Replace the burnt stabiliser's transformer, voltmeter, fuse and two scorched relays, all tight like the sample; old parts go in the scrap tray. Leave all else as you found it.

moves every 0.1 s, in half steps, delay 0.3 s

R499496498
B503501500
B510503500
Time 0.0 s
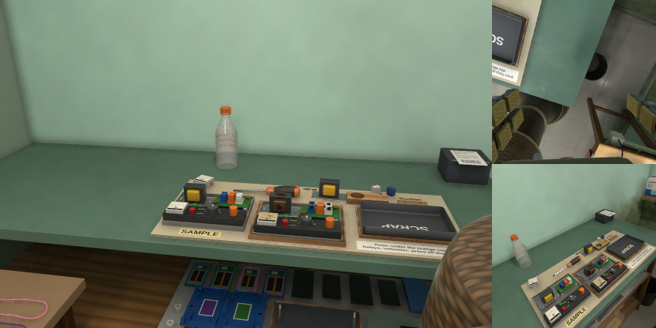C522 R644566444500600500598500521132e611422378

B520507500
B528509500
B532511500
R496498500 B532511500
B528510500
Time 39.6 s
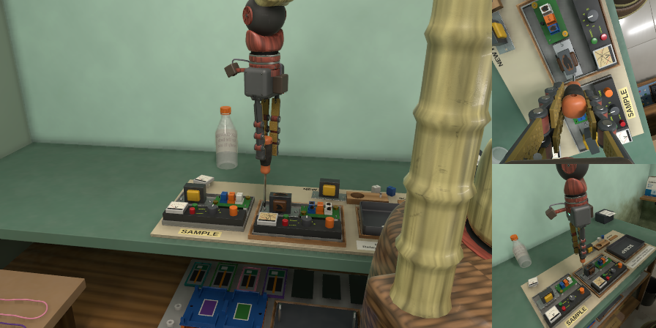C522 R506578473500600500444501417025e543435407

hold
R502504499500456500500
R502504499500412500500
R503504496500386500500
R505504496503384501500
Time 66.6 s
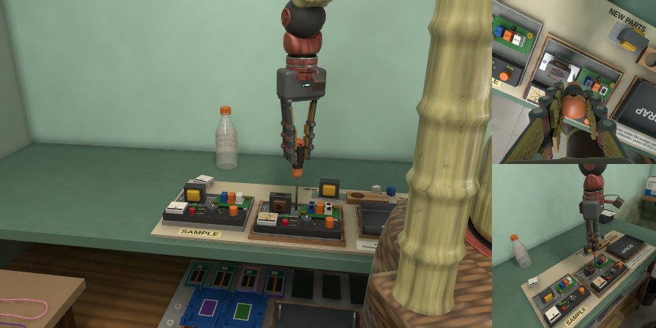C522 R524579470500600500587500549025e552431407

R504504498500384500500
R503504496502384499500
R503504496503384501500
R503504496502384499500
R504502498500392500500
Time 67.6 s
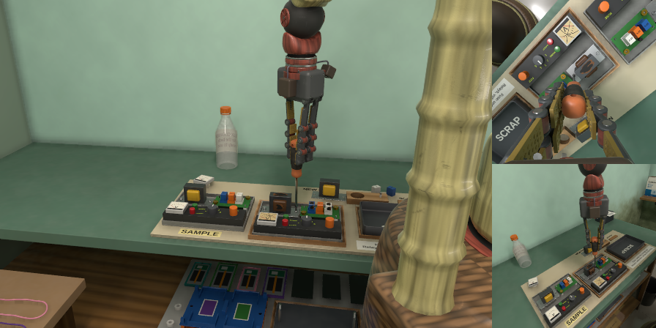C522 R524579470500600500434500575025e552431406

R504498498500612500500
R503498501500614500500
R504496498501614502500
R504496498501614502500
R503496496500612500500
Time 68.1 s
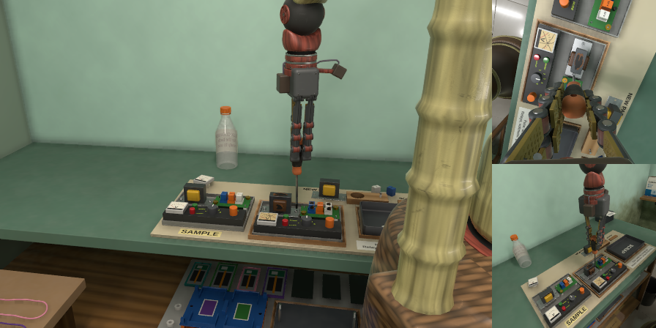C522 R524578470500600500503500600025e552430406

R504496498500612500500
R502498499500614500500
R504498498500614500500
R503498496500614500500
R503496496500614500500
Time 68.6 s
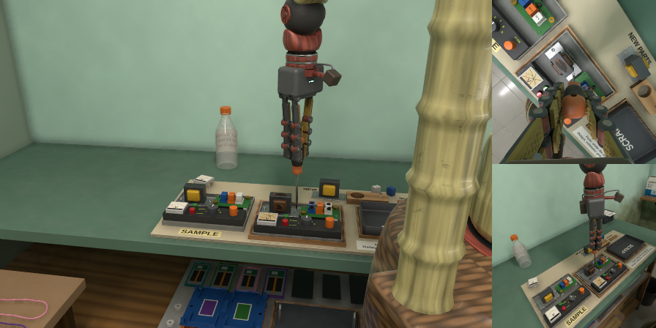C522 R524578470500600500579500561025e552430406

R503496496501614502500
R504496498501612502500
R504496498500612500500
R501498497500614500500
R501498497500614500500
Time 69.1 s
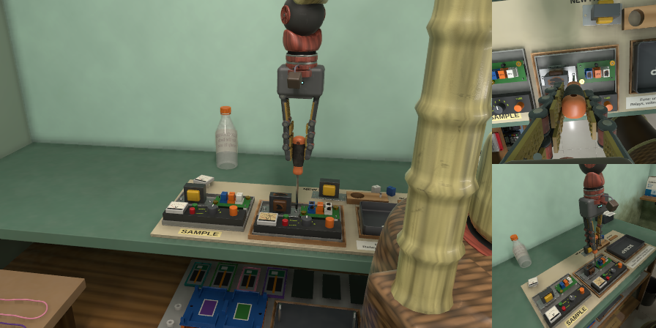C522 R524578470500600500591500459025e552430405

R501498497500614500500
R504496498500614500500
R504496498502614499500
R503496496502612499500
R501496497500612500500
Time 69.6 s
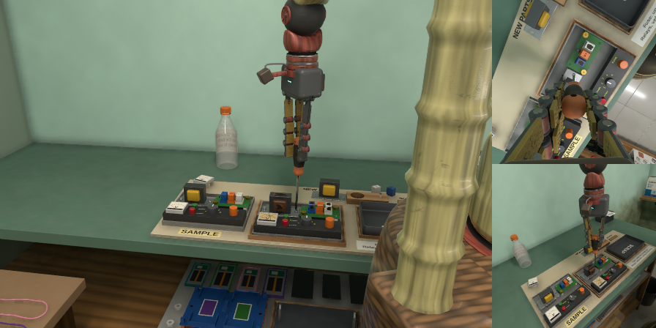C522 R524578470500600500526500403025e552430406

R501498497500606500500
R502506499500570500500
R502512499500530500500
R504510498
hold
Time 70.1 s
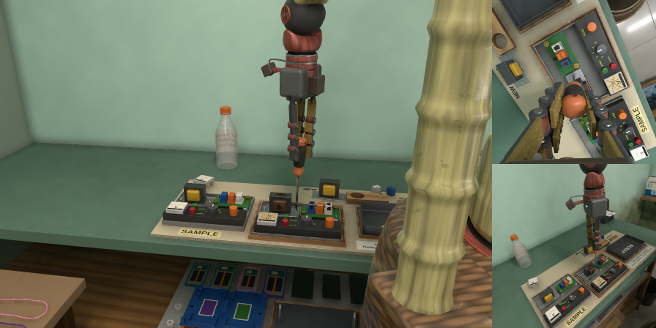C522 R524578470500600500436500424025e552430406

R503504496
hold
hold
R504504498501456502500
R504504498501412502500
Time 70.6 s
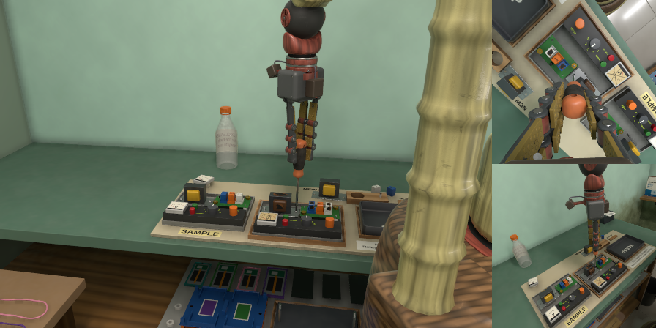C522 R524579470500600500426500433025e551431407

R504504498501386502500
R503504496502384499500
R503504496503384501500
R504504498501384502500
R504504500500384500500
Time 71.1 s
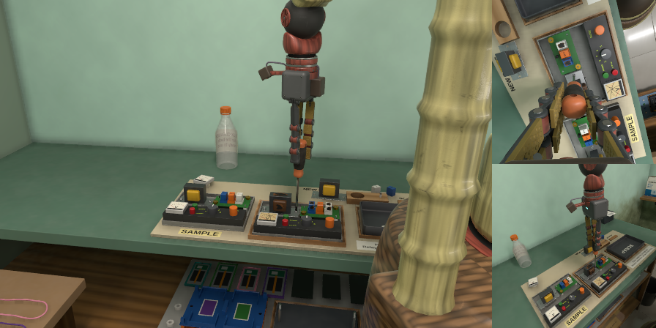C522 R524579470500600500474500404025e552431407

R504504498500384500500
R504504498500384500500
R504504498501384502500
R504504498500386500500
R504504498500386500500
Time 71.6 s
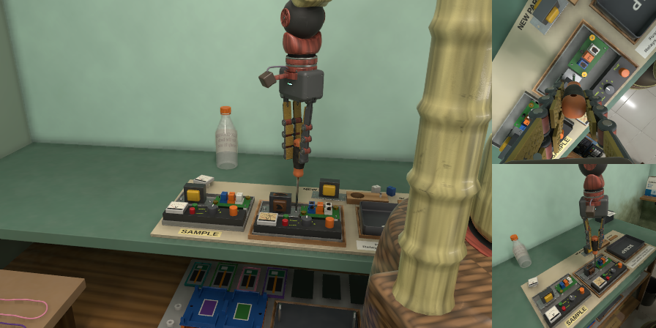C522 R524579470500600500558500418025e552431407

R504504498502384499500
R504504498500384500500
R503504496502384499500
R501504497500384500500
R503504496502384499500
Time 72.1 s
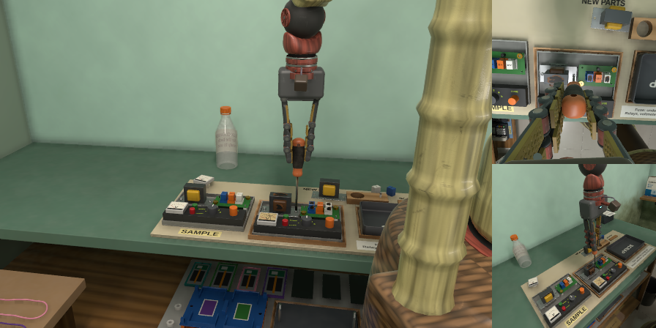C522 R524579470500600500599500512025e552431407

R504504498500384500500
R504504498500384500500
R504504498500384500500
R503504496502384499500
R503504496502384499500
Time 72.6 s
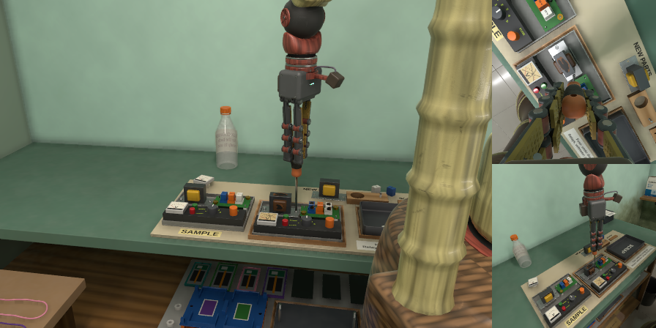C522 R524579470500600500545500589025e552431407

R503504496502384499500
R503502496502392499500
R504494498502428499500
R504486498502474499500
R504484498500536500500
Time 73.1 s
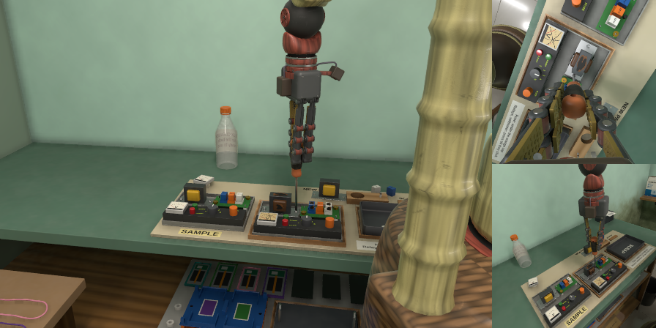C522 R524579470500600500451500587025e552431407

R504490498500582500500
R503496496500608500500
R502496499500612500500
R502496499500614500500
R504496498500614500500
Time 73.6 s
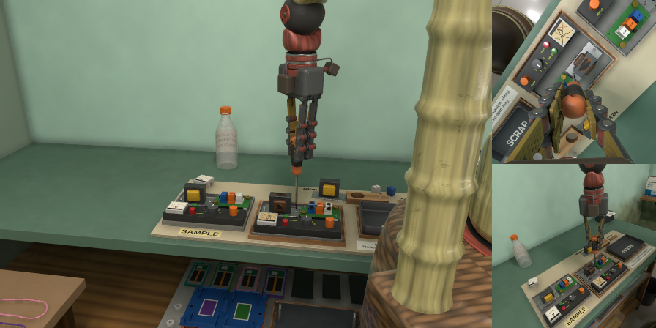C522 R524578470500600500464500593025e552430406

R504498498500614500500
R504498498502612499500
R504498498502614499500
R503496496501614502500
R503496496501614502500
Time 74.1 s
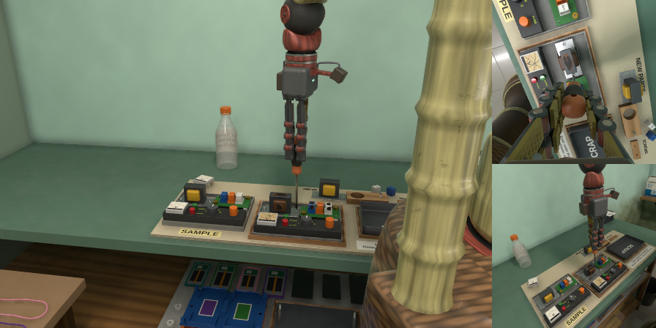C522 R524578470500600500558500581025e552430406

R504496498500612500500
R504498498500612500500
R504498498500614500500
R503498496500614500500
R503496496500614500500
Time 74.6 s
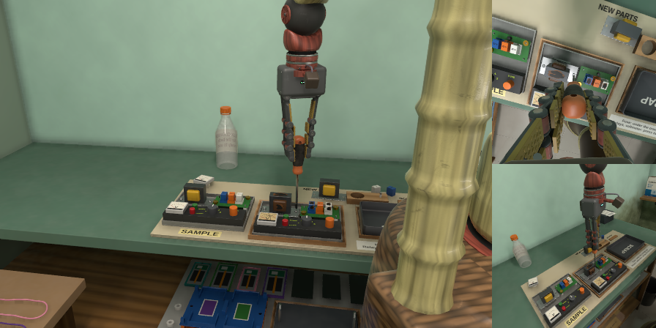C522 R524578470500600500600500497025e552430406

R501496497501614502500
R503496496503614501500
R503496496500612500500
R501496497500612500500
R502498499500614500500
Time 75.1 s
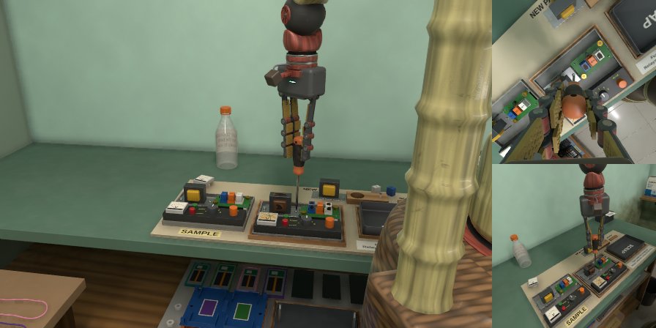C522 R524578470500600500561500421025e552430406

R502498499500614500500
R502498499500614500500
R501498497502606499500
R503504496502570499500
R503510496
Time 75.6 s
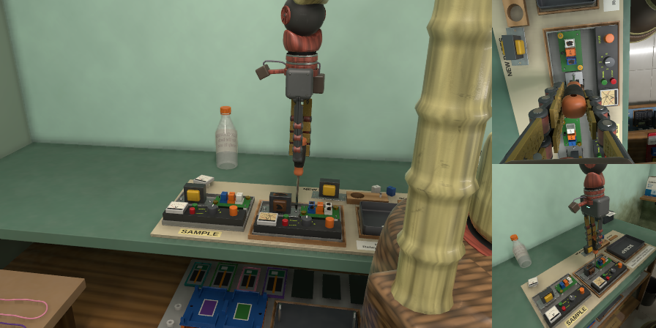C522 R524578470500600500468500405025e552430406

R504510498
R502504499500500500500
hold
hold
R504504498501456502500
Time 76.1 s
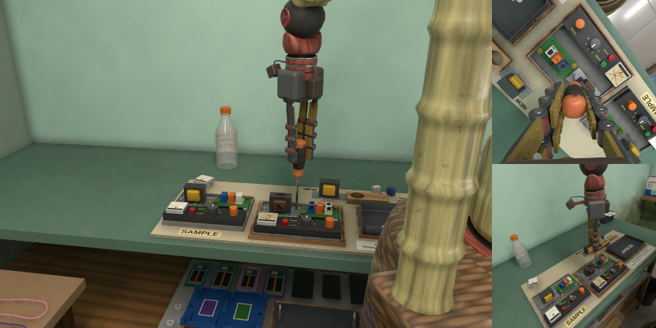C522 R524579470500600500426500433025e552431406

R504506498501412502500
R504506498501386502500
R504506498500384500500
R504506498500384500500
R504506498500386500500
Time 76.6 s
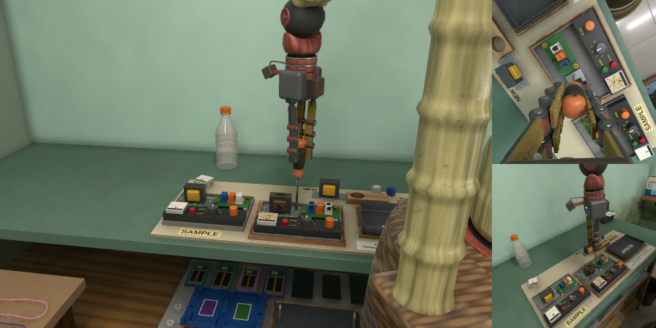C522 R524579470500600500455500411025e552431407

R504504498501386502500
R504504498501384502500
R504504498501384502500
R503506496500384500500
R503506496502384499500
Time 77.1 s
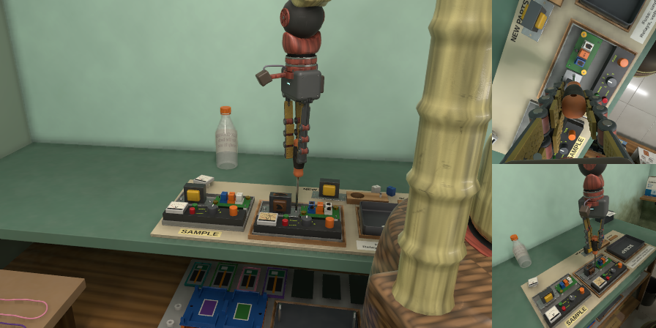C522 R524579470500600500549500413025e552431407

R503506496502384499500
R504506498500384500500
R504506498500384500500
R504506498500384500500
R504506498500384500500
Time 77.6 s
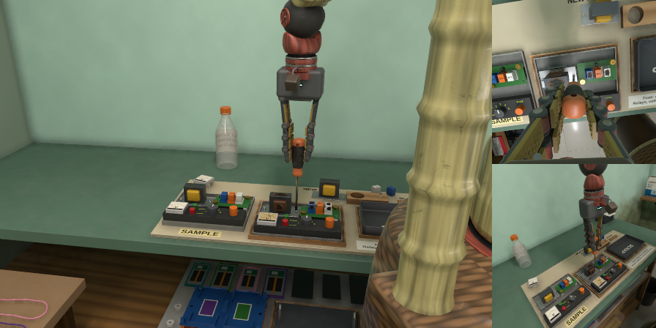C522 R524579470500600500599500483025e552431406

R503506496500384500500
R503504496500384500500
R503504496500384500500
R503504496500384500500
R503504496500384500500
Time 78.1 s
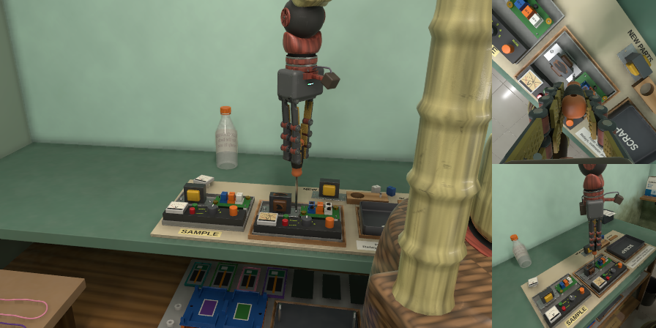C522 R524579470500600500561500579025e552431407

R503504496502384499500
R503504496502384499500
R503504496500392500500
R504504498500428500500
hold
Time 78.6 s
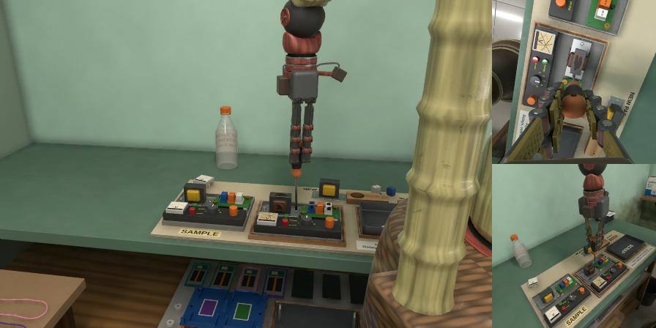C522 R524579470500600500468500595025e552431407

hold
hold
R503496496
R503486496502504499500
R504486498502542499500
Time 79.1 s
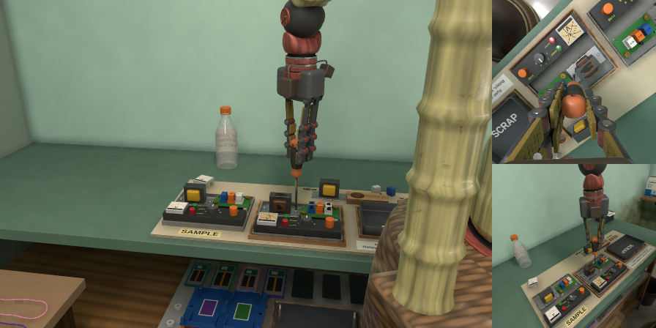C522 R524579470500600500433500574025e552431407

R504488498500584500500
R503496496500608500500
R502496499501612502500
R504498498500612500500
R504496498500614500500
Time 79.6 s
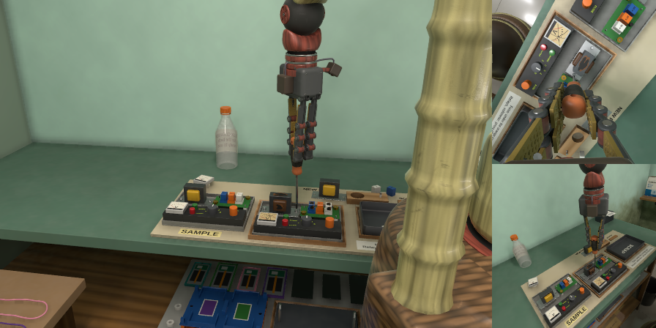C522 R524577470500600500474500597025e552430405

R504496498500614500500
R504496498501614502500
R504498498500612500500
R504498498500612500500
R502496499500614500500
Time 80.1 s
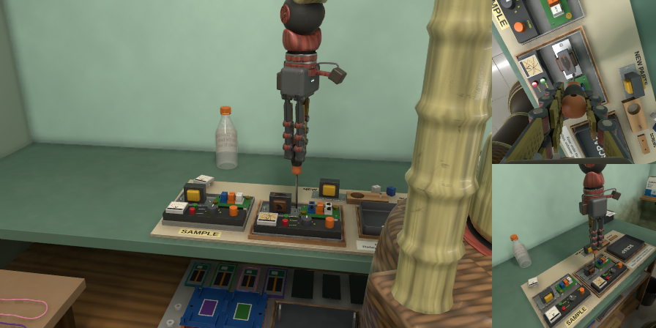C522 R524578470500600500558500581025e552430406

R503496496500614500500
R503496496500614500500
R503498496500614500500
R504498498503614501500
R504498498502612499500
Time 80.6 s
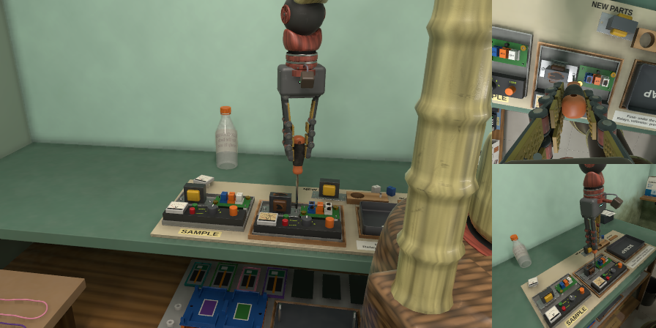C522 R524578470500600500600500497025e552430406

R503496496500612500500
R501496497500614500500
R501496497501614502500
R501496497501614502500
R503496496500614500500
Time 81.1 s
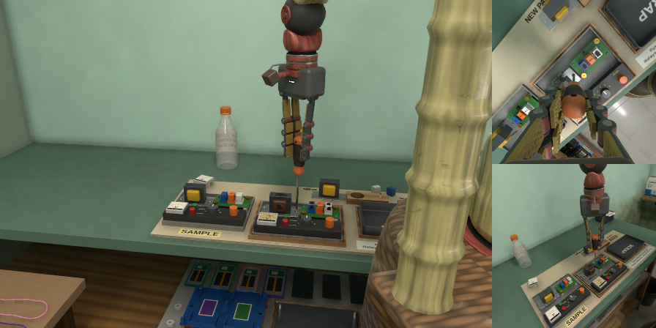C522 R524578470500600500553500415025e552430406

R504498498500614500500
R502498499500612500500
R502498499502606499500
R501504497502570499500
R501512497500530500500
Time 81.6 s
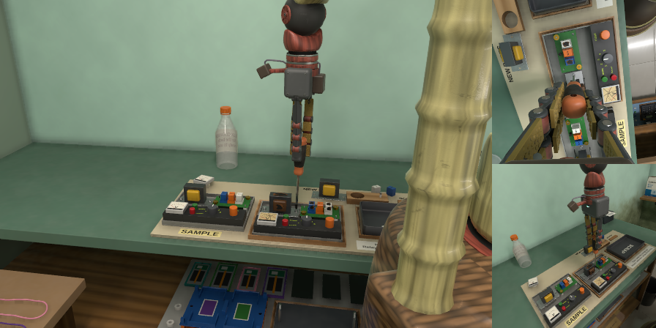C522 R524578470500600500450500413025e552430406

R503510496
hold
hold
R504504498500456500500
R504506498500412500500
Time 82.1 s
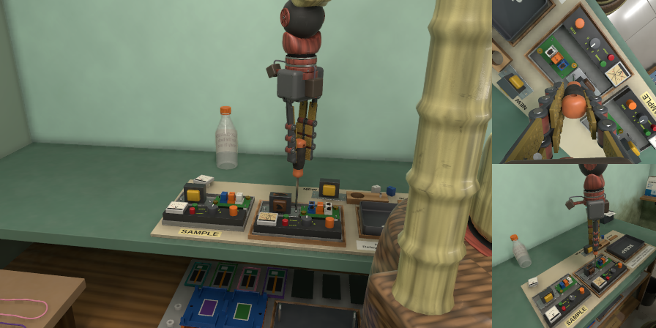C522 R524579470500600500426500433025e552431406

R504506498500386500500
R504506498500384500500
R504506498500384500500
R505504497501386502500
R505504496501384502500
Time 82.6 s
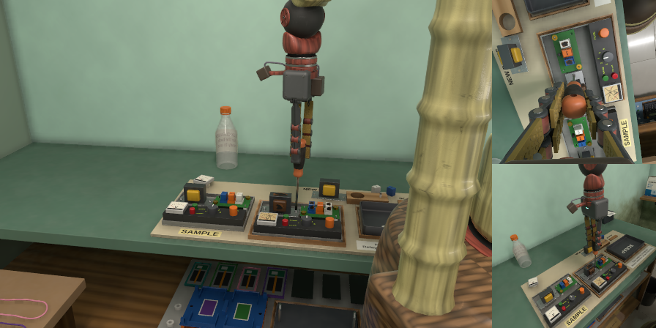C522 R524579470500600500483500401025e552431407

R503504496501384502500
R503504496500384500500
R504504498500384500500
R504504498500384500500
R504504498500384500500
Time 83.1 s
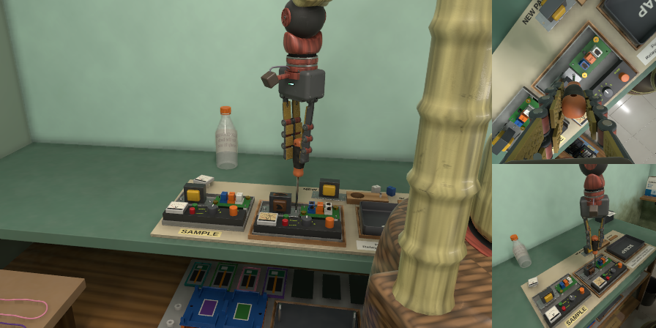C522 R524579470500600500573500431025e552431406

R503504496500384500500
R503504496500384500500
R503504496500386500500
R504504498500386500500
R504504498500384500500
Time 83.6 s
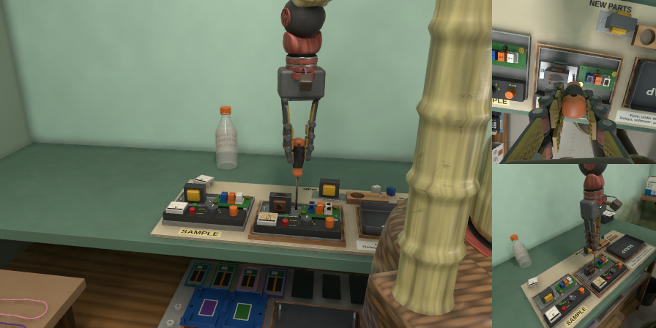C522 R524579470500600500597500522025e552431406

R503504496500384500500
R503504496500384500500
R501504497500384500500
R503504496500384500500
R503504496500384500500
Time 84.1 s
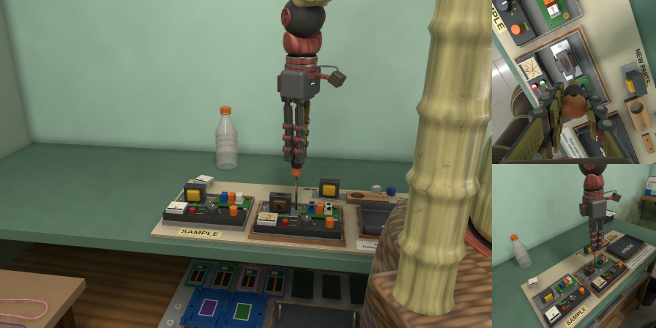C522 R524579470500600500536500593025e552431407

R503504496500384500500
R503504496500392500500
R503504496500428500500
hold
hold
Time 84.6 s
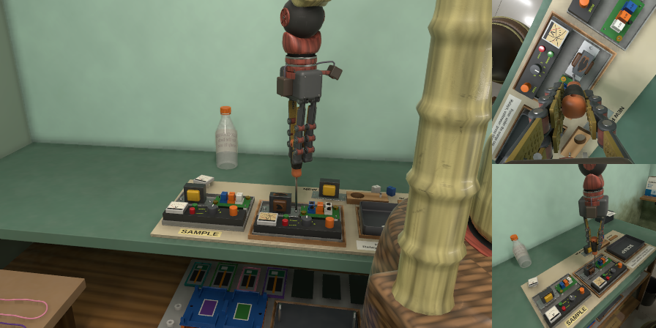C522 R524579470500600500443500582025e551431407

hold
R503490496
R504472498
R501436502
R495414507500506500500
R468426531501524502500
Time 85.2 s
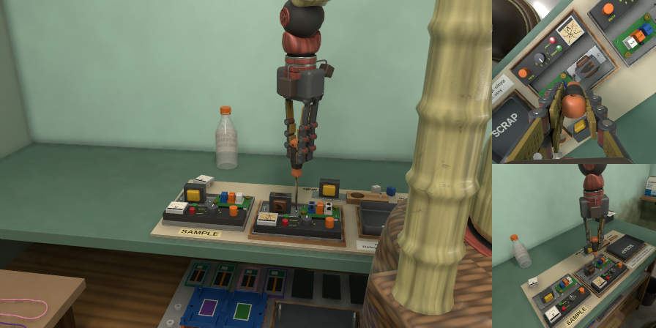C522 R524577470500600500433500574025e552430405

R443458556500544500500
R423492579500558500500
R417508586500562500500
R420514583501564502500
R423512579504564503500
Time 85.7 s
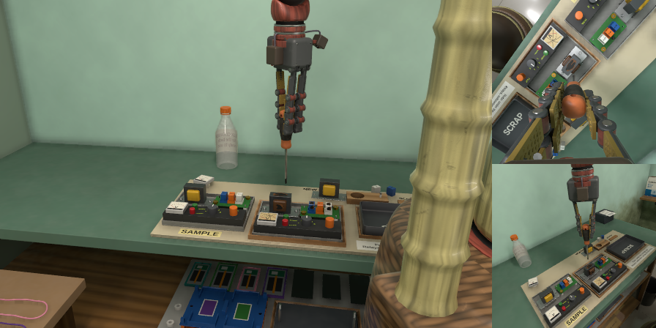C522 R516564477500600500450500586025e551427403

R425516576503564505500
R434526571503560512508
R471544550505542529500
R509558522507524543500
R538554500509510547500
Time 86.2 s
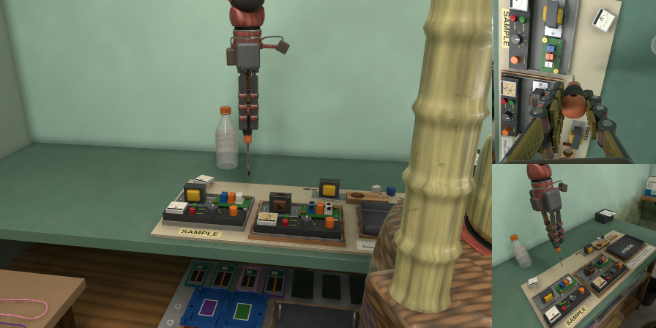C522 R493569500498600500507500600025e538444421

R543544493508504540500
R534536492507500523500
R524532495
R530528492499500494500
R549530487498500486500
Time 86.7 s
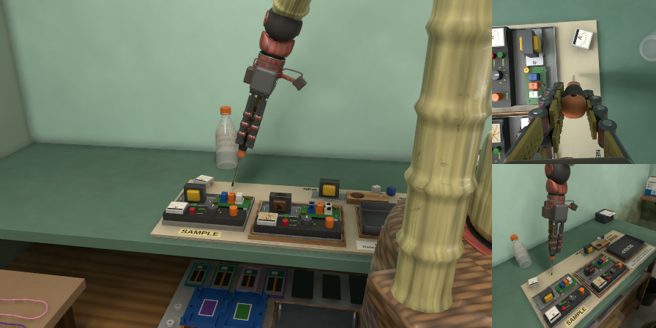C522 R498583502467594506519500598026e548448424

R566540484498500481506
R566552484496500478500
R555560485494500478500
R546566489496500478500
R540566490496500478500
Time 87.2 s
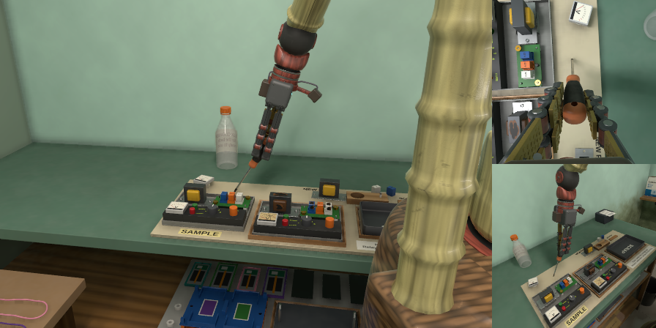C522 R510590501477597505519499598027e550450426

R535562490496500478500
R526552490498500481500
R520544490498500486500
R514536493498500487500
R512532497497500490510
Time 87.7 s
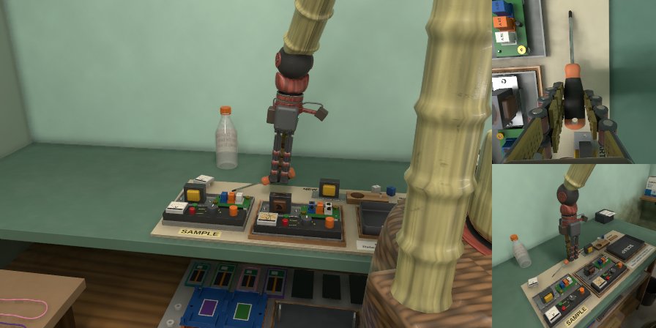C522 R518605499492600501519500598027e548457431

R509522496498498492506
hold
hold
hold
hold
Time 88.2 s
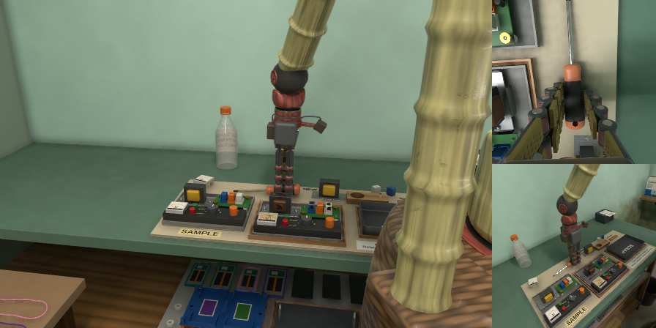C522 R520613499498600501519500598026e545464434

hold
hold
R501474497500502500500
R500452496500510500480
R494430487500538500500
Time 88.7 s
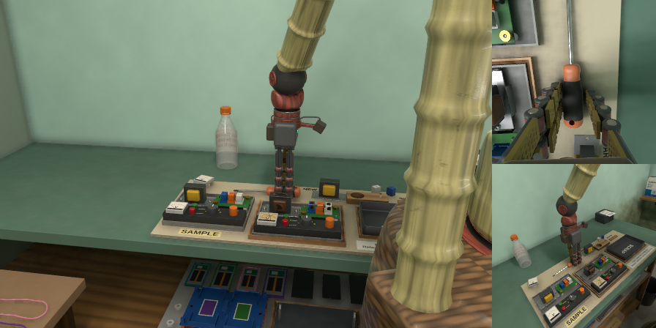C522 R520614499500600500518500598033e545464434

R489432472500568500500
R482446467500590500500
R479466461500600500500
R479480461498604501500
R480484463498606501500
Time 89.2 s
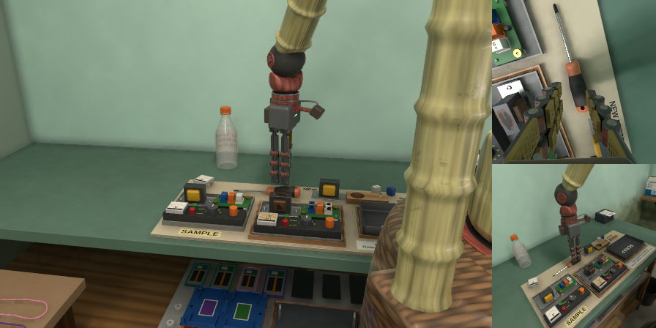C522 R517600494500600501555499583033e545453428

R480484463498606501500
R480482463500606500500
R479482461500606500500
R481482460500606500500
R482484462500606500500
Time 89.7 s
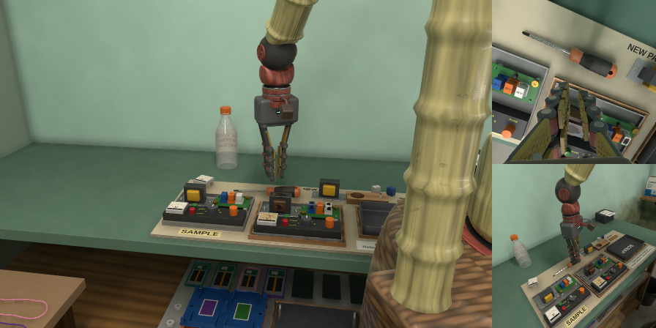C522 R512596485500600500600500507013e542448422

R480486463501606502500
R480496463501606502500
R483506464498600501500
R487520473498572501500
R495530485500540500500
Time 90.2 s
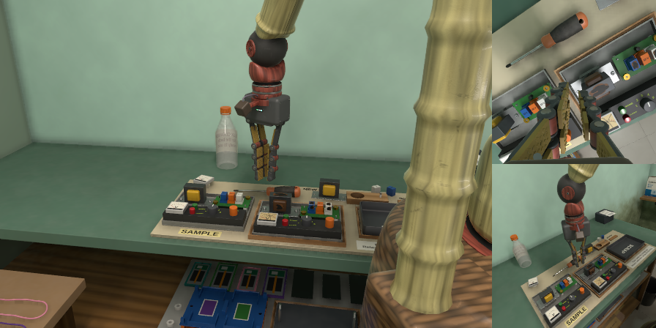C522 R507594477500600501573501432013e540445417

R499524494500516500500
R501510497
hold
R503496496501500502500
hold
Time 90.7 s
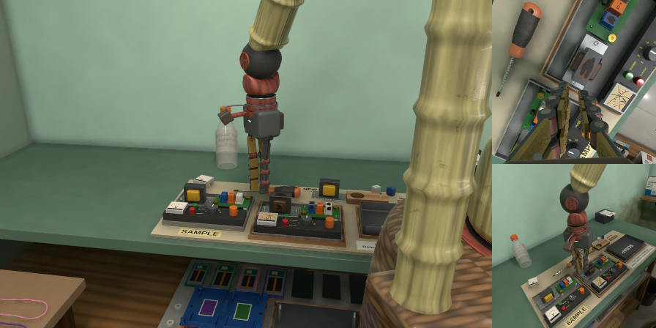C522 R504599473500600500536500407013e537447417

hold
hold
R502512499
R504528500
R504540498
R502538499
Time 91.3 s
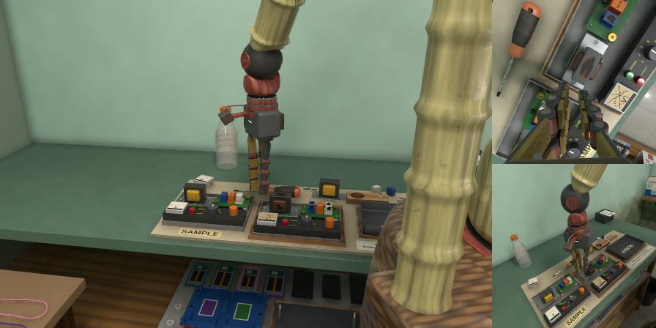C522 R504599472500600500536500407013e537447417

R503532496
R503526496
R504516498
R504514498
hold
